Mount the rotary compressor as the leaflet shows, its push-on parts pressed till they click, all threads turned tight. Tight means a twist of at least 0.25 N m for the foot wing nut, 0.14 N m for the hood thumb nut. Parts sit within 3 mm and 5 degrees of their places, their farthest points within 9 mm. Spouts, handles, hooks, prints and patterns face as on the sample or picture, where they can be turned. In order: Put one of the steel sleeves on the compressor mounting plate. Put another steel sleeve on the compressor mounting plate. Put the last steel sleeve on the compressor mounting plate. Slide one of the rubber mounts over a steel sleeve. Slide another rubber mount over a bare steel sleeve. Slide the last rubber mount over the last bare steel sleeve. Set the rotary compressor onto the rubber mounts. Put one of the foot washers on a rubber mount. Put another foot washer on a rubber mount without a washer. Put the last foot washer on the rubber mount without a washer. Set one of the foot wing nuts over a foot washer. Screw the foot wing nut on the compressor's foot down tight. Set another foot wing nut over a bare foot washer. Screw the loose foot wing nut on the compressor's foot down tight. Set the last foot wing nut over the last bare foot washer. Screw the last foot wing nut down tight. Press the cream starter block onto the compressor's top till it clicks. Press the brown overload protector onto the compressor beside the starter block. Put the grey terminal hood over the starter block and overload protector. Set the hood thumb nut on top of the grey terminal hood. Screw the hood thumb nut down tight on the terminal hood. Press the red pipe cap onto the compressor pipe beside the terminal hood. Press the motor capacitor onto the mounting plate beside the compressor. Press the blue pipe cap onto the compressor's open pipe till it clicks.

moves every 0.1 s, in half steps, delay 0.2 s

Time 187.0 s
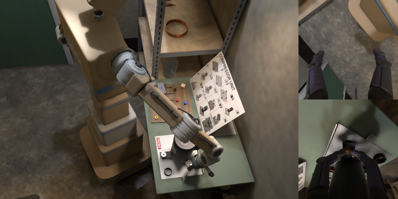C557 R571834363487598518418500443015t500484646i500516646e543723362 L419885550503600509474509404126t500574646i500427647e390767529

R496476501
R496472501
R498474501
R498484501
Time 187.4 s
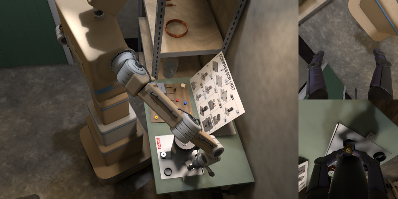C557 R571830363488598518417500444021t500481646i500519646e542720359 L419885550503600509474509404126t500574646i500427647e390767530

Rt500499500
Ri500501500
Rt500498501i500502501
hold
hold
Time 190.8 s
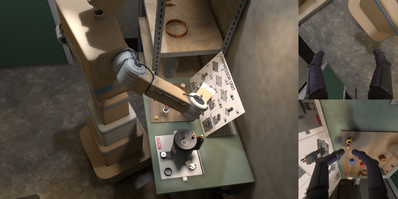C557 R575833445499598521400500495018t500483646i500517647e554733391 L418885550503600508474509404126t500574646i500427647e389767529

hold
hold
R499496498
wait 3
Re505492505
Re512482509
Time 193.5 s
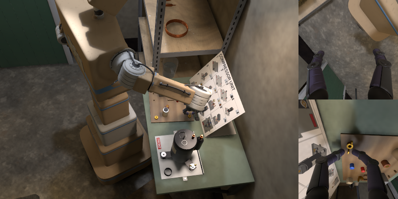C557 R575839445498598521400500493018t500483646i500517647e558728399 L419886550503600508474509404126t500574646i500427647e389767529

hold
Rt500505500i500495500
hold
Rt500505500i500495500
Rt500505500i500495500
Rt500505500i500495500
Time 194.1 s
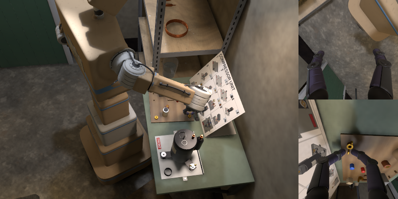C557 R575839445498598521400500493010t500487646i500513647e558728399 L419886550503600508474509404126t500574646i500427647e389767529

Rt500505500i500495500
Rt500503500i500494500
Rt500507497i500488495
Rt500514492i500478487
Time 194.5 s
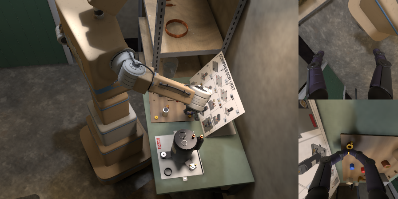C557 R575839445498598521400500493001t500492646i500509647e558728399 L419886550503600508474509404126t500574646i500427647e389767529

Rt500521487i500470480
R498492500t500520488
R498480500t500520489
R496468493500506500500
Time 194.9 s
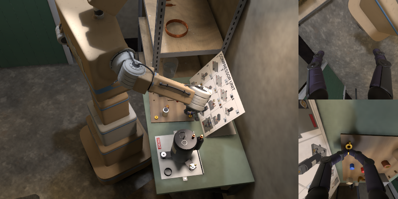C557 R575839445498598521400500493000t500493645i500507646e558728398 L419886550503600508474509404126t500574646i500427647e389767529

R488458481498514501500
R475460459497530505500
R460468438494548507500
R445480426494562507500
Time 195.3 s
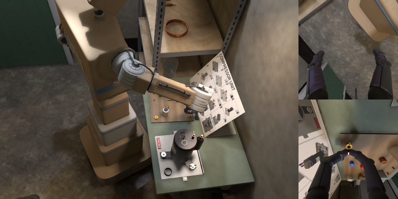C557 R574832442499598520400499501000t500494645i500507646e558723391 L419886550503600508474509404126t500574646i500427647e389767529

R432484421495570505500e472488423
R422488426493570502500
R412486434494572500500
R410484440494572499500
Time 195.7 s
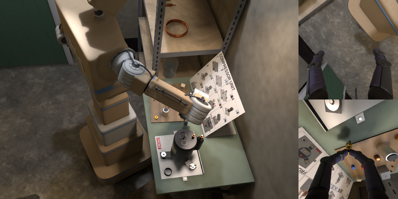C557 R561828426504599515411497546000t500494645i500507646e552720374 L419885550503600509474509404126t500574646i500427647e389767529

R410484440494572499500
R420484434497572497500
R438486426497570495500
R454486414500570494500
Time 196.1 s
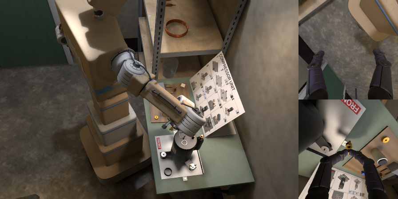C557 R543825413511599507446500584000t500494645i500507646e545720363 L418885550503600509474509404126t500574646i500427647e389767529

R471486404500570492500
R485488403500562494500
R497490415501548494500
R501490430503538495500
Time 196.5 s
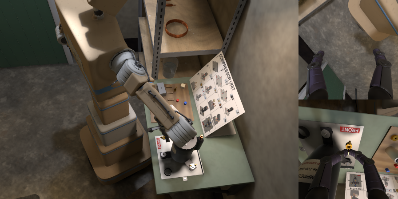C557 R535823393518598499495502600000t500494645i500507646e533714350 L418885550503600509474509404126t500574646i500427647e389767529

R505492448503526497500
R503494466500516498500
R502496484500508498500
hold
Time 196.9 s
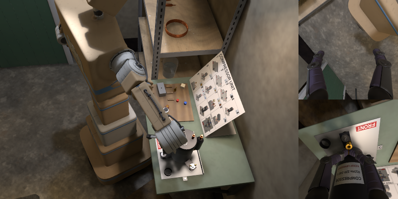C557 R536822379520598496520500598000t500494645i500507646e525708344 L418885550503600509474509404126t500574646i500427647e389767529

hold
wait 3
R499498504
hold
hold
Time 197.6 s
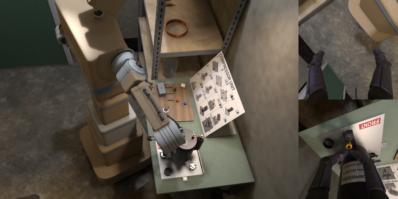C557 R536822378520598496522500598000t500494645i500507646e525708344 L418885550503600509474509404126t500574646i500427647e389767529

hold
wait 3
R498512501502500500500
R498528500506500501500
R498532500508500502500
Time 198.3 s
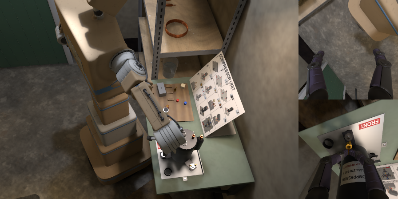C557 R536823378520598496522499598000t500494645i500507646e526708345 L418885550503600509474509404126t500574646i500427647e389767529

R498528500506500501500
R498520500
R500512502
R498508501
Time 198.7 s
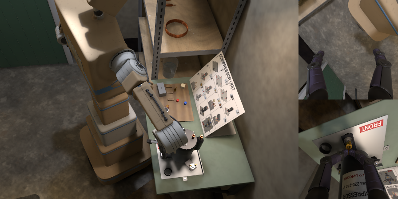C557 R536829378519598500522496597000t500494645i500507646e528712347 L418885550503600509474509404126t500574646i500427647e389767529

R498506501
R500504502
R500504502
hold
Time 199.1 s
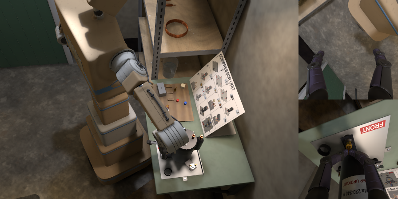C557 R536831378519598500522496597000t500494645i500507646e529713347 L418885550503600509474509404126t500574646i500427647e389767529

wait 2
R498496501t500510495i500484492
R498492501t500501500i500499500
R498482501t500498500i500502500
R499472504500498500500t500496500i500504500
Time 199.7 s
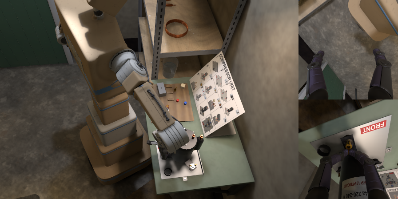C557 R536832378519598500522496597000t500493645i500507646e529714348 L418885550503600509474509404126t500574646i500427647e389767529

R497468518498486500500t500490499i500510499
R495472534498472500500t500481500i500519500
R494484548499466498500i500516500
R497496551497464495500
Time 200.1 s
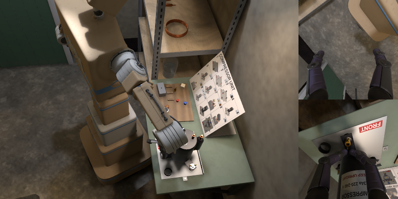C557 R535827380519598501515496599013t500485645i500515646e528711346 L418885550503600509474509404126t500574646i500427647e389767529

R495514542497464497500
R495530528497464497500
R496532507497466495500
R496526493497464495500
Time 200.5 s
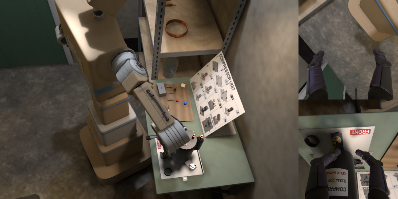C557 R535828389521598504489498599039t500472646i500528647e531716350 L418885550503600509474509404126t500574646i500427647e389767529

R496512476495464495500
R492502467495464495500
R485498461495466495500
R475500461495466495500t500497501
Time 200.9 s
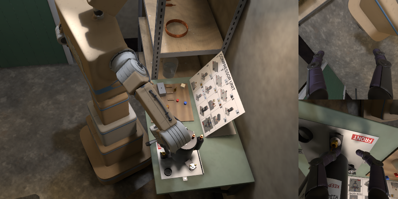C557 R534833387523597507463502593038t500474645i500528647e530718349 L418885550503600509474509404126t500574646i500427647e389767529

R464500470495466495500t500496501
R455500480495466495500
R454498492495464495500
R457498506495466495500t500501500e488520499
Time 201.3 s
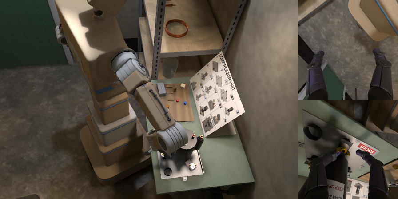C557 R528833380524596510438507578042t500469646i500528647e528717348 L419885550503600509474509404126t500574646i500427647e389767529

R466498518495470495500t500503500e488522499
R477500527497476495500t500505500
R491500535499486498500t500506499
R505498536t500506499
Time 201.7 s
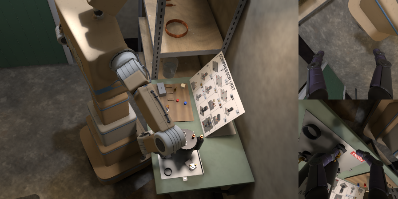C557 R522834382525596512424512564045t500467647i500528647e526722348 L418885550503600509474509404126t500574646i500427647e389767529

R521496532t500505499
R529496522t500503499
R535498509
R534498496t500499500
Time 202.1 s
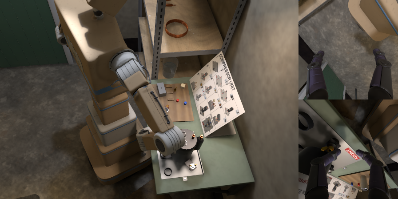C557 R525834388526596513421513560037t500475646i500528647e528722349 L418885550503600509474509404126t500574646i500427647e389767529

R531498485
R525498475t500496501
R512498468t500494501
R499498465500500500500t500493502
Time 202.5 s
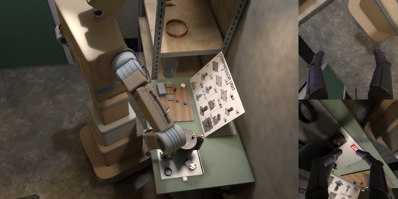C557 R530834386526596513421513560034t500477645i500528647e528719348 L418885550503600509474509404126t500574646i500427647e389767529

R484498465t500493502
R472500472t500495501
R466498487
R463498499
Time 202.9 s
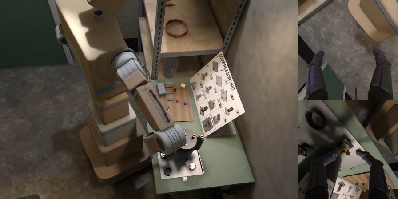C557 R529834379526596513421513560043t500468647i500528647e526718347 L419885550503600509474509404126t500574646i500427647e389767529

R464498511t500502499
R469496523t500504499
R481496532t500506499
R493498537t500508499
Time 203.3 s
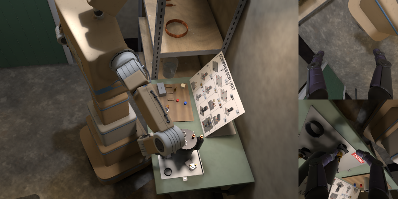C557 R523834380526596513421513560046t500465647i500528647e526721347 L418885550503600509474509404126t500574646i500427647e389767529

R507498537t500508499
R517498531t500507499
R515496520
hold
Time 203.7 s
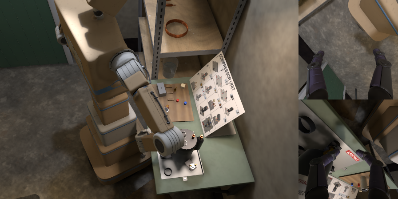C557 R523834387526596513421513560038t500473646i500528647e527723348 L418885550503600509474509404126t500574646i500427647e389767529

Rt500499500
Rt500498500
R503498503t500497501
R515498506t500497501
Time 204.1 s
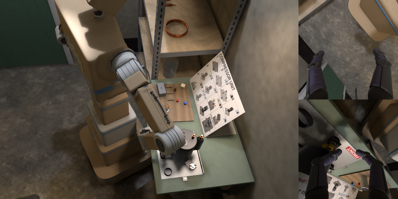C557 R524834388526596513421513560036t500475645i500528647e527723349 L418885550503600509474509404126t500574646i500427647e389767529

R527498507t500496501
R532498498
R531498485t500496501
R523498475t500495501
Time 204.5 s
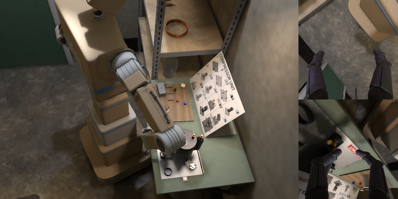C557 R528834388526596513421513560037t500474646i500528647e528721348 L418885550503600509474509404126t500574646i500427647e389767529

R512498468
R499500465t500494501
R484500465
R472498472
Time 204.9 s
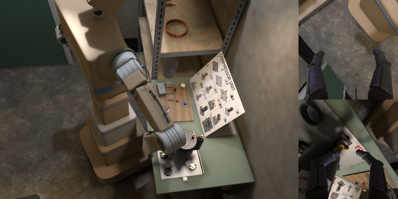C557 R531834383526596513421513560040t500471646i500528647e527718347 L418885550503600508474509404126t500574646i500427647e389767529

R467498483
R464498497t500501499
R462498511t500503499
R469498523t500505499
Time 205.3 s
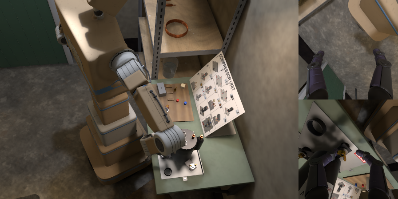C557 R526834379526596513421513560045t500466647i500528647e526719347 L418885550503600509474509404126t500574646i500427647e389767529

R478498529t500506499
R489498536t500508499
R502498540t500509498
R516498533t500507498
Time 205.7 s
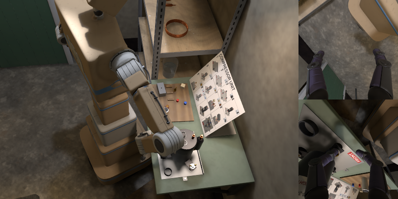C557 R521834384526596513421513561043t500468646i500528647e526723348 L418885550503600509474509404126t500574646i500427647e389767529

R529498524t500504499
R532498510t500501500
R535498499t500499501
R530498487t500497501
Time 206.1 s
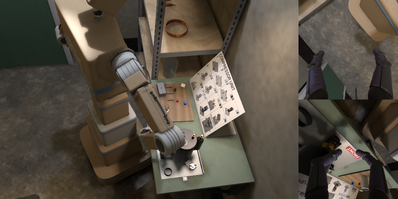C557 R527835388526596513421513560035t500477644i500528647e527723349 L418885550503600509474509404126t500574646i500427647e389767529

R525498475t500495502
R512498468t500494502
R501498465t500493502
R487498464t500493501
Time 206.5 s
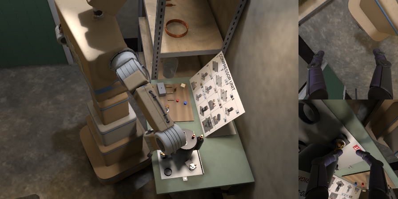C557 R531834385526596514421513560036t500476645i500528647e527719348 L418886550503600508474509404126t500574646i500427647e389767529

R474500471t500495501
R465498483
R462498494
R463498509t500502499e502518507
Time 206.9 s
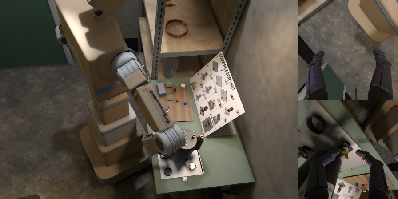C557 R527835379526596513421513560044t500468647i500528647e526718347 L418885550503600509474509404126t500574646i500427647e389767529

R468498521t500504499
R478498531t500505499
R489498536t500507499
R503498538t500508498
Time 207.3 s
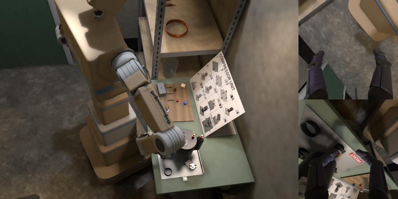C557 R522835382526596513421513560046t500466647i500528647e526722348 L418885550503600509474509404126t500574646i500427647e390767529

R516498535t500507498
R527498525t500505499
R533498515
R535496499t500499501
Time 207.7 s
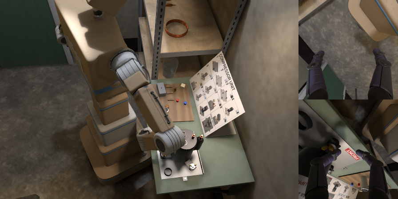C557 R524835388526596513421513560037t500475645i500528647e528724349 L418885550503600509474509404126t500574646i500427647e390767529

R533494486t500497501
R525494473t500495501
R515494467t500494501
R502496468t500493501
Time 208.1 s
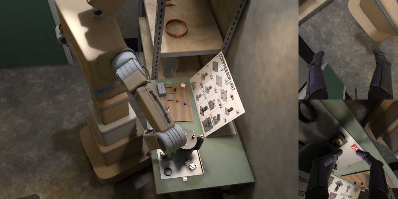C557 R531834385526596513421513560035t500477645i500528647e528720348 L418885550503600509474509404126t500574646i500427647e390767529

R491498469t500492502
R482498475t500492502
R477498478
R480500482t500494501
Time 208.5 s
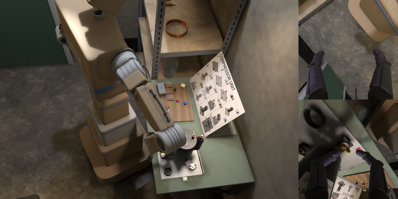C557 R530834382526596514421513560039t500472646i500528647e527718347 L418886550503600508474509404126t500574646i500427647e390767529

R484500483
Rt500498500
Rt500500499
Rt500501499
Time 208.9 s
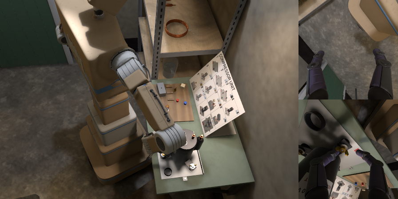C557 R529834381526595514421513559044t500468647i500528647e527718347 L419886550503600508474509404126t500574646i500427647e390767529

Rt500502499
Rt500502499
Rt500503499
hold
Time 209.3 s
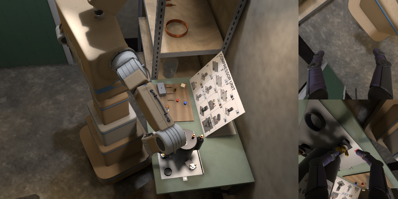C557 R529834381526595514421513559043t500468646i500528647e527718347 L419886550503600508474509404126t500574646i500427647e389767529

Rt500504500
hold
R489498487t500506500i500495500
R495500486501502502500t500506499
R503500486505500503500i500495499
R510500486507500504500t500518494i500477492
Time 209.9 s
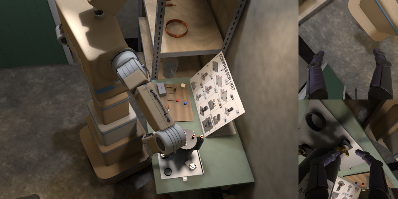C557 R530834381526595515421512559036t500472647i500525647e527717347 L419886550503600508474509404126t500574646i500427647e389767529

R513500489505500503500t500528489i500463482
R506500493503500503500t500498501i500505502
R501498494t500492503i500512504
Rt500490503i500513504
